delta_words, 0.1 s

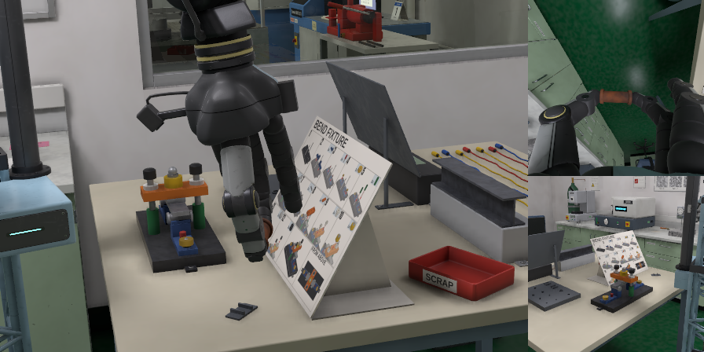R -20 303 861, 13 99 -2, 11 1 99, 48, tips 0 -37 176, 30 95 177, 0 34 178, -30 94 176. Base. Camera 642, -1 27 96, 100 4 0

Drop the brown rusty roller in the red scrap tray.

R up 1 tipaway 0 close 15t500517496i500500500m500475493r500500500 B502500554
